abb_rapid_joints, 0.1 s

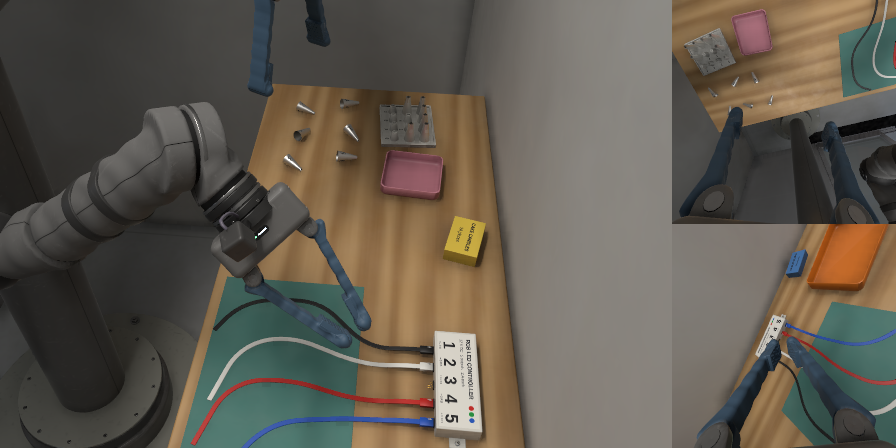R joints 11 1 4 119 132 100 25, 587 -353 112, 68 -34 -65, -71 -53 -47, 10. L joints 96 15 -91 95 131 -109 88, 491 -16 223, 0 0 -100, -45 -89 0, 124. Camera 595 -772 683, -4 71 -71, 100 6 1
T_ROB_R: MoveAbsJ [11.4,1.3,3.7,118.6,132.4,100.0,24.6], vmax, fine, tool0;
T_ROB_R: g_MoveTo 10.4;
T_ROB_L: MoveAbsJ [95.7,15.0,-91.3,94.6,130.5,-109.1,88.1], vmax, fine, tool0;
T_ROB_L: g_MoveTo 124.0;

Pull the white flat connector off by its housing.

T_ROB_R: MoveAbsJ [5.6,10.2,0.6,114.1,154.1,76.4,15.9], vmax, fine, tool0;
